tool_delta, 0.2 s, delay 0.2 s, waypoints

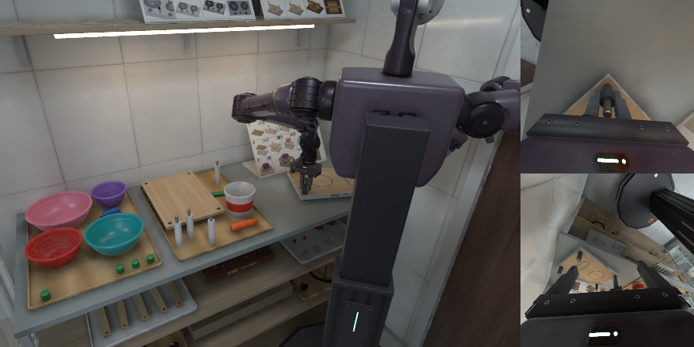R 647 525 1130, -38 91 17, -41 0 -91, 110. L 213 761 1290, 0 100 0, -80 0 60, 23. Base. Camera 823, 1 48 88, 100 -2 0

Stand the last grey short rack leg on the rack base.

R500499500500501501500 L500500503500500501519 B500500500
